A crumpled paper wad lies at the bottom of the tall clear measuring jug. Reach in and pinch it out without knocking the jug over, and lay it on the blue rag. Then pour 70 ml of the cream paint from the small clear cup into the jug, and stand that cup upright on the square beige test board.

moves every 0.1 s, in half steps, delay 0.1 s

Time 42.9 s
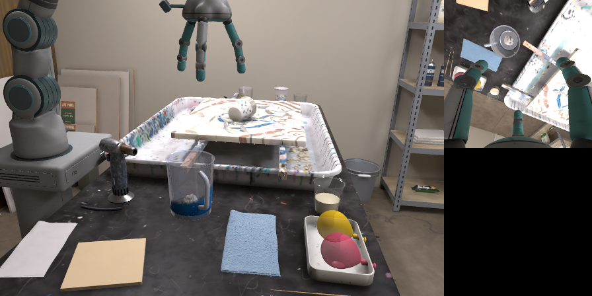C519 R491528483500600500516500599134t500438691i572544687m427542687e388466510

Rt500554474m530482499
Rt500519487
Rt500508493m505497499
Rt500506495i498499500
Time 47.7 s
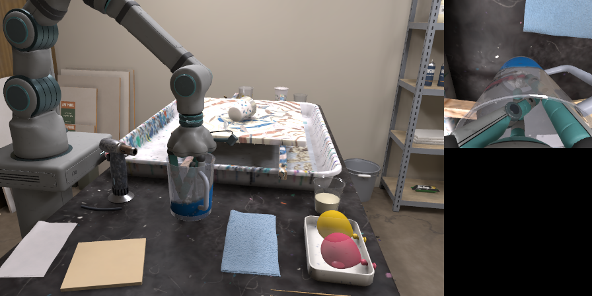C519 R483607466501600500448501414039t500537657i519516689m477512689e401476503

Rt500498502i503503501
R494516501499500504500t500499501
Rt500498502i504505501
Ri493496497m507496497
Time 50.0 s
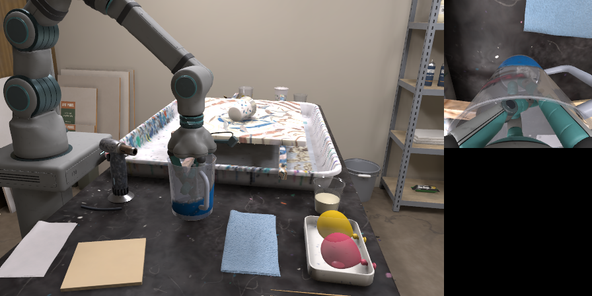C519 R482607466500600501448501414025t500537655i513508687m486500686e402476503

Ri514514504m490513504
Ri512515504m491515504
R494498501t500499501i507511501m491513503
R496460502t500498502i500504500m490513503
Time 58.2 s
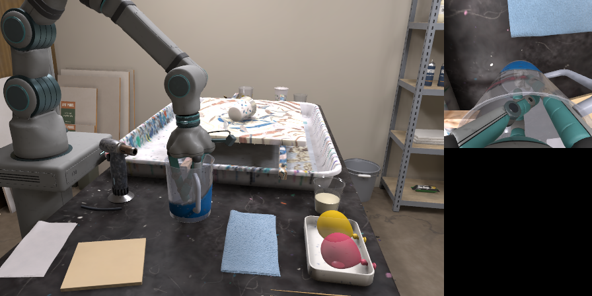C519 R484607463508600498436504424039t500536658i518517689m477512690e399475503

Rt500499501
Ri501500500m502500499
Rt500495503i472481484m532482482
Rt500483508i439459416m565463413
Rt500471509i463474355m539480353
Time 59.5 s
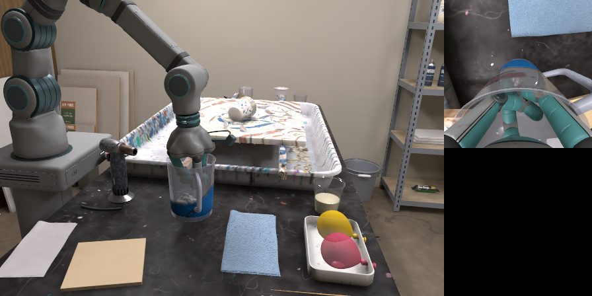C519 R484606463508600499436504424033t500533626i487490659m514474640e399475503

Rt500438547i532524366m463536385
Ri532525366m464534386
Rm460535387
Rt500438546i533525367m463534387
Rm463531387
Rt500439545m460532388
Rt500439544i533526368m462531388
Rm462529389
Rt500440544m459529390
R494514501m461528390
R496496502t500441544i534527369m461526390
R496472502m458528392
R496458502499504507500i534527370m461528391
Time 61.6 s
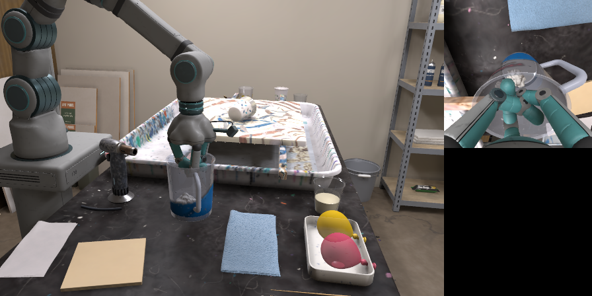C519 R482599464500600500433500426036t500533620i480497652m516475637e399474503

Rt500501535i496489492m514501506
Rt500504529i529512534m474519547
Ri537517537m462531550
Ri532516525
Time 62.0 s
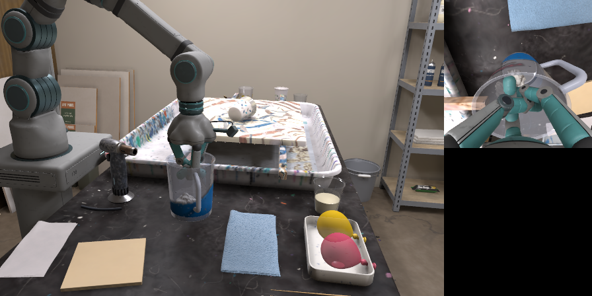C519 R482599464500600500433500426019t500539651i503507682m498489677e399474503

Rt500501501m481518512
Rt500502499i510505503m493509503
R500500500i505504502m496506502
R496514502502500504500t500501500
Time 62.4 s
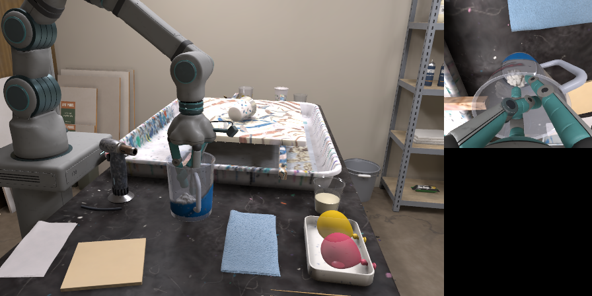C519 R482599464500600500433500426043t500541651i523518690m478509689e399474503

R494532505504500508500t500500502i499500500
R495538504t500499503i500501500m498502500
R500532500t500499502i501501500m497502501
R503520500500498497500t500496504m499501500
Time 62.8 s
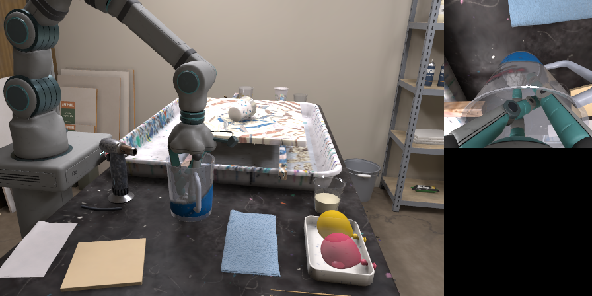C519 R481605465496600502433499426044t500540654i523518691m476511690e402476502

R504508498499494494500m499501500
R505504496496492492500t500499501i500501500m499502500
R505502496495492491500t500501500i499500500m500501500
R507502498496490489500t500500501i498500499m501501499
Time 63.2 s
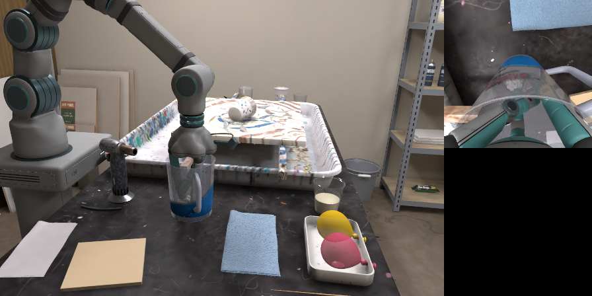C519 R483606464501600500437501423044t500538656i523519690m475513690e402476502

R508502496496490489500t500497503i499500499m502500499
R508502496496490489500t500498502
R508502496496490489500t500498502i499499499m502499499
R508500496494490488500m502498499
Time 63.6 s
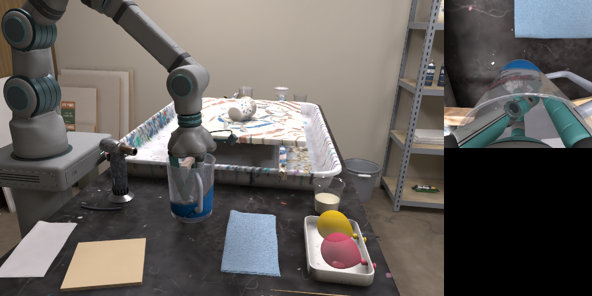C519 R485606464508600498443503418038t500536659i517518688m478513689e400475503

R508500496494490488500t500498502i501499500m502498499
R505492496t500498502i504501501m502498500
R501480498t500498502i506501502
R497470500500504500500t500500499
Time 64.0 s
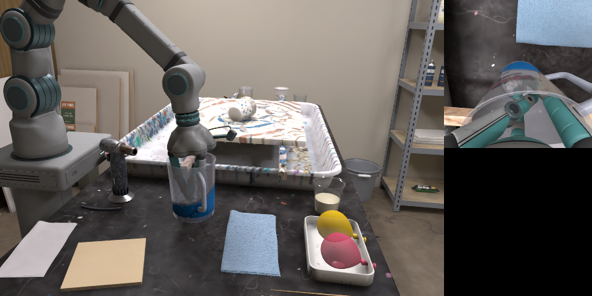C519 R486604463513599496447503415035t500534660i519517689m480511688e397474504

R493468502502510507500t500502498i502501501m498500501
R489474504506518515500m496502501
R485484506508520519500i499500500
R488492503505514514500
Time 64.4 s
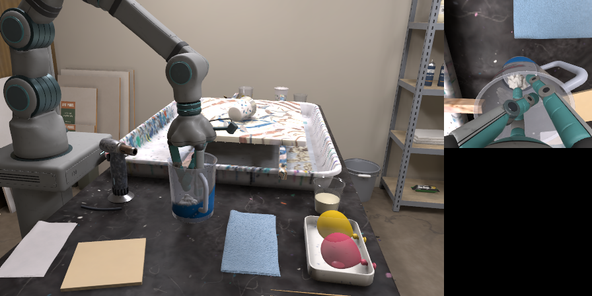C519 R483599464503600499437501422039t500535659i521518690m478512689e397474504

hold
hold
R494506505511494509500
R490512510518490516500
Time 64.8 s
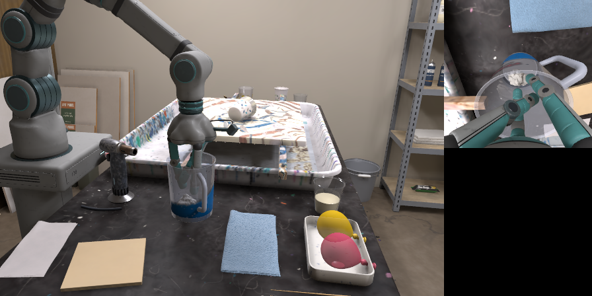C519 R482598464500600500436500423040t500536658i520518690m477512689e398474504

R491520508515492514500
R494524505508496506500
R496526502
R500528500
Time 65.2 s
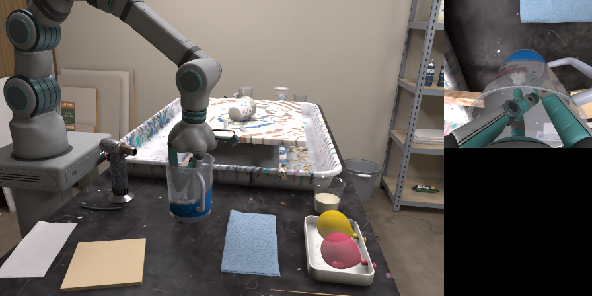C519 R480603466492599509440503420040t500536658i520518690m477512689e404477501

R500530500
R498528499
R494526501i501501500m498500501
Rm497501501
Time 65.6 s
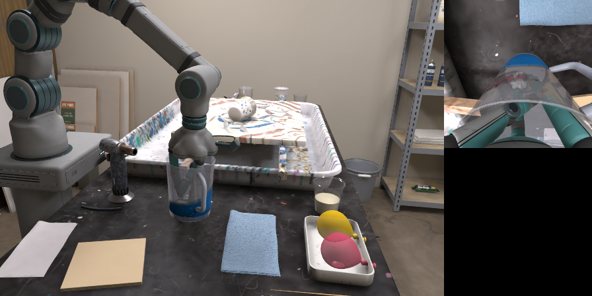C519 R481606466494599508440503420037t500536658i518516689m479512689e405478500

Rt500499501i503503501
Ri504504501m498501500
Ri501501500m501499500
Rt500494505i477485487m525485487
Rt500482509i441461420m564463418
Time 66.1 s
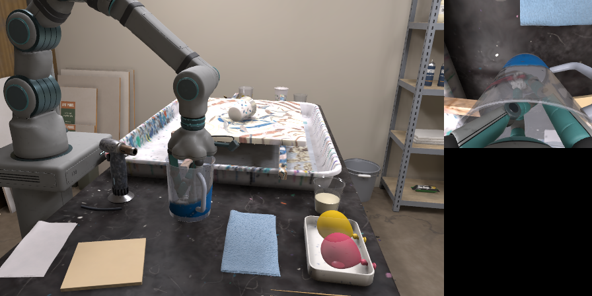C519 R481607466495600508440504420037t500536658i517515689m478512689e405478501

Rt500471508i462474358m543477354
Rt500467505i491503348m511507345
Rt500473505i496526356m503529355
Rt500475507i490527359m505530357
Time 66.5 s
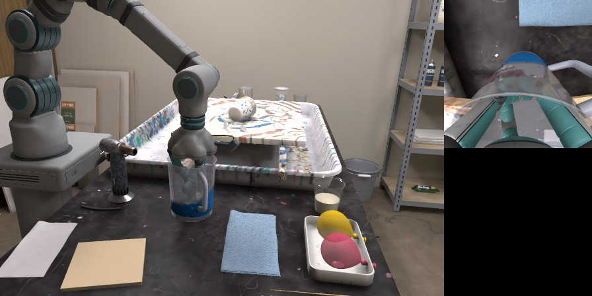C519 R481606466496600509440504420030t500519660i509475669m495472669e405477500

Rt500477507i505537358m486540358
Rt500476510i513539356m481542355
Rt500474512i510537354m483541354
Rt500471517i512538356m483539353
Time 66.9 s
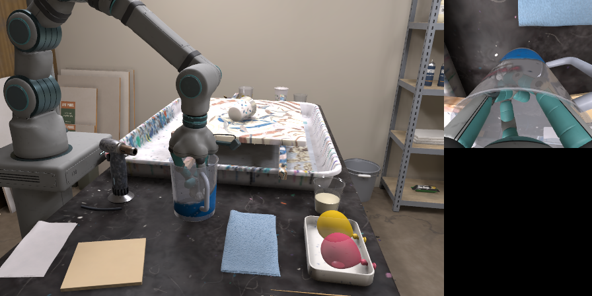C519 R482605466493599507439502420026t500513653i509475669m495471669e405478501

Rt500469518i514537355m480540354
Rt500467519m478539355
Rt500465519i511535354m481538354
Rt500463520i512535353m481536353
Rt500460521i514535356m478537354
Rt500459521m477536356
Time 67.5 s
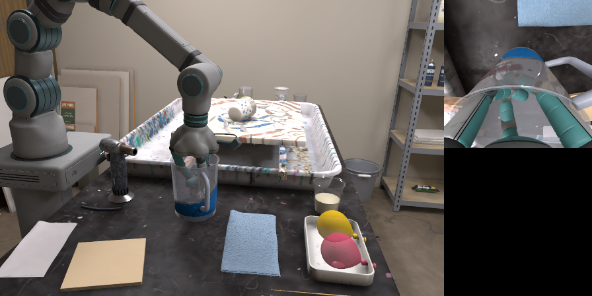C519 R482605465493600507439501420024t500510655i509475669m495471669e406478501

Rt500458520i516534355m480535354
Rt500458520i515533356m480533354
Rt500457520i514532355m477534355
Ri517532356m476534356
Ri515529355m479534354
Ri515531355m479532354
Rt500463519i518531356m477534355
Rt500458520i515529354m476534356
Rt500462519i515531355m479534354
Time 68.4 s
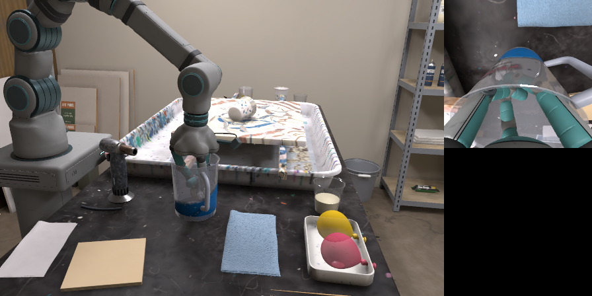C519 R482605465493600506439500420024t500509656i509475669m495471669e405478501

Rt500458520i518531356m479532354
Rt500462519i515529355m477534355
Rt500458519i515531355m476534356
Rt500462518i518531357m479534354
Rt500458519i515529354m479532354
Rt500462518i516531356m477534355
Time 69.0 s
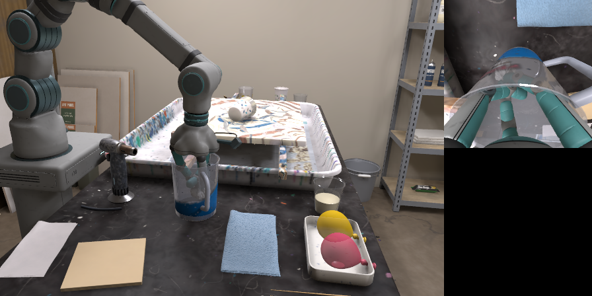C519 R482604465493600505439499420023t500508657i509475669m495471669e405478501

Rt500458518i518531356m476534356
Rt500462517i517531355m479534354
Rt500461517i514530354m479532354
Rt500462517i515531354m477534355
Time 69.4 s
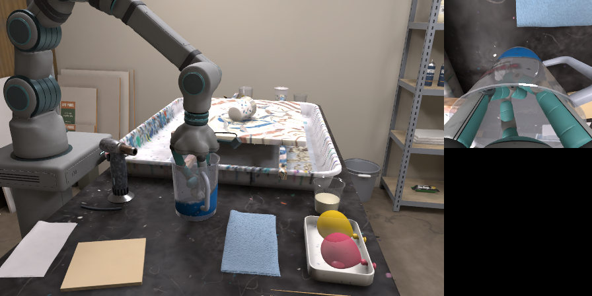C519 R482604465492600504439498421023t500508658i509475669m495472669e405478501

Rt500462516i516531357m476534356
Rt500461516i516532356m479533354
Ri518531356m479532354
R485528503509500505500i516531357m477534355
R483516499504500508500i515531355m476534356
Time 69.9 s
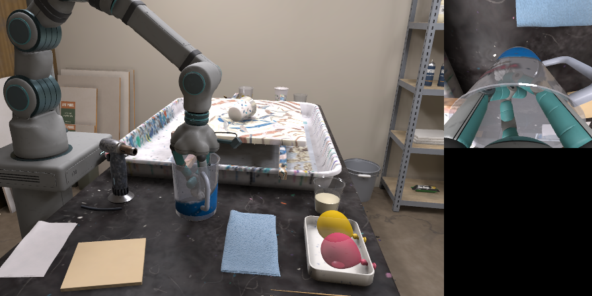C519 R482604465491600503440497420022t500507660i509475669m495472669e405478502

R482508497500500510500t500461515i518531356m479533354
R482502497497500510500t500461515i515530354m480532353
R485500496496502512500t500463514i516531354m477534355
R488496493494502511500i519532356m477534356
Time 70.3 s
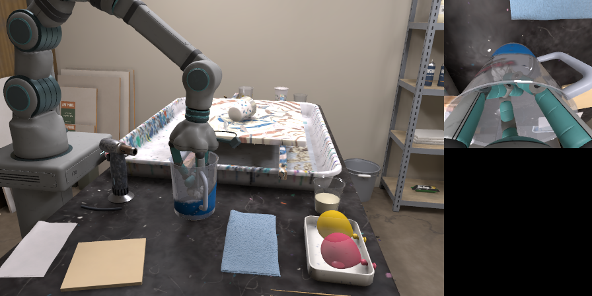C519 R479603464485599497440488421018t500500662i508474669m494471669e405477503

R492492494495500509500t500466513i516530354m480534354
R497488498i516531355m480532353
R501484498i519532355m477534354
R500482500t500468513i516530354m477534356
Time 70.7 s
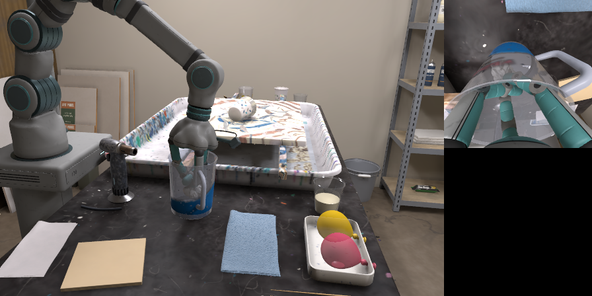C519 R478600463481598495441484421018t500499662i508474670m494471670e406477503

R500486500t500469513i516531355m480534354
Ri519532355m480532353
Rt500470513i516530354m477534354
Rt500471513i516531355m477534356
R500496500t500472513i516530355m480534354
R500460500t500473512i516531354m480532353
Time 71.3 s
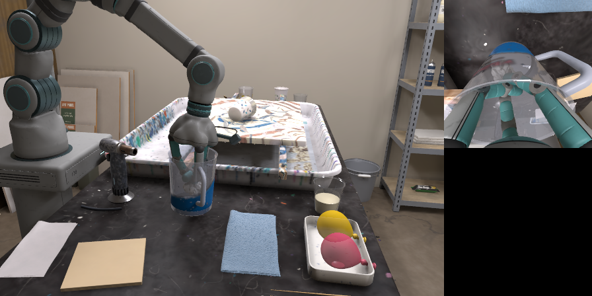C519 R478599463481598495441484421018t500499662i508474670m494471670e405477503

R502420501i519532356m477534354
R502466501t500474512i516529354m477534355
R499550502t500475512i516531354m480534354
R497530500t500476512i519532356m480532353
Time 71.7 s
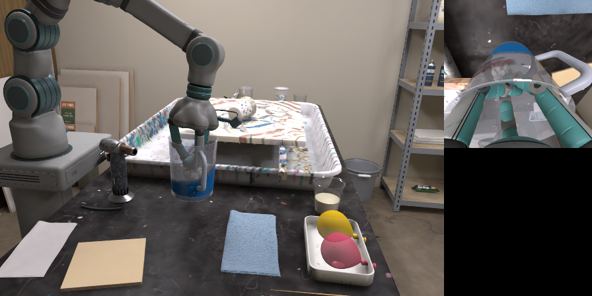C519 R478590463482598495440484421018t500499662i508474670m494471670e402475504

R500450500t500477511i517531356m477534354
R503468500i519531355m477534355
R498554499t500478511i518531355m480534354
R497572500t500479511i516531354m480532353
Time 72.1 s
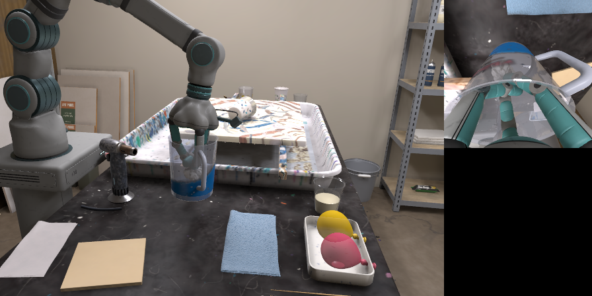C519 R478592463481598495441484421018t500500662i508475670m494472670e404476503

Rt500480511i517531356m478534354
Rt500481512i516530353m477533355
R498498499t500481514i516528353m481532353
Rt500482514i519530354m481531352
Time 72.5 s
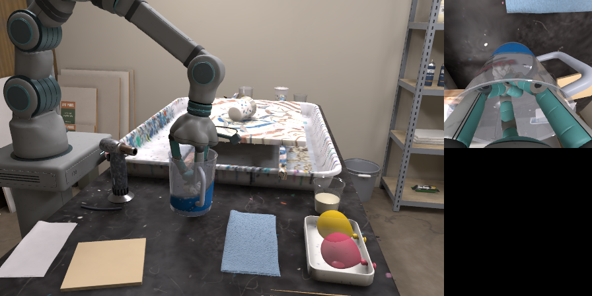C519 R478599463481598495440484421016t500500658i508476670m493473671e405477503

R500500500i516528354m478533353
Ri520530355m478533354
R500482500i517529355m481532353
R500436500i517529353m481531352
R500434500i516528353m479533353
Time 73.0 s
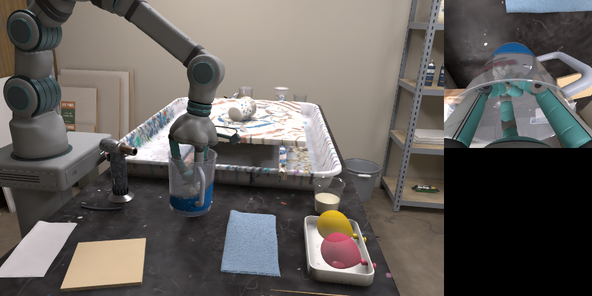C519 R478596463481598495440484421016t500500659i508476671m493473671e403475504

R500510500i517529355m478533354
R499552502i519530354m481532353
R500488500t500482512i516530353m481531352
R503446500i519530354m479533353
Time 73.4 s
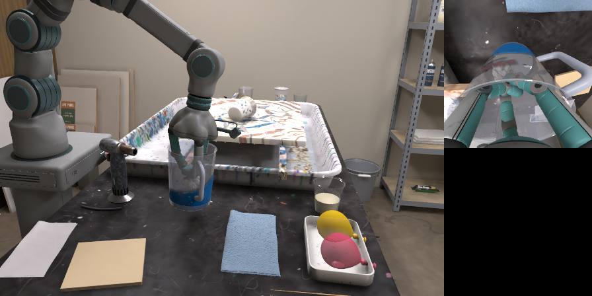C519 R477596463480598495440484421016t500500659i508476671m493473671e404476503

R500510500t500482513i517529354m478533354
R497570500t500482512i516529352m481532353
R498552499t500482513i516528353m481531352
Rt500482512i519530354m478533353
